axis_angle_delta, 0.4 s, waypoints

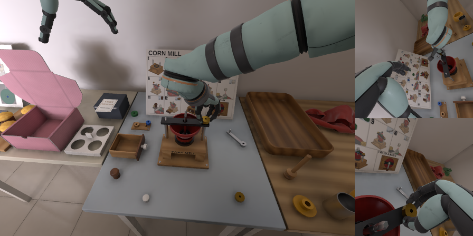R 527 -81 174, 0 0 -100, 47 -88 0, 19, tips 10 23 104, 21 54 105, 5 56 105. L 517 200 410, 0 0 -100, -50 87 0, 81, tips 13 25 95, 18 -104 95, 3 -104 96. Base. Camera 182 3 500, 73 1 -68, 1 -100 0

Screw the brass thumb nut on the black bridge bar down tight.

right position: -0.1 -0.1 0.1; rotation: -0.01 0.01 -1.00 4.4; gripper: 0.4; thumb: 0.8 3.1 -1.4; index: -0.3 -1.6 -0.6; middle: 0.0 -1.9 -0.9
left position: -0.1 0.0 0.0; rotation: 0.49 0.65 0.58 0.5; thumb: 0.0 0.0 0.0; index: 0.0 0.0 0.0; middle: 0.0 0.0 0.0
base: 0.0 0.0 0.0
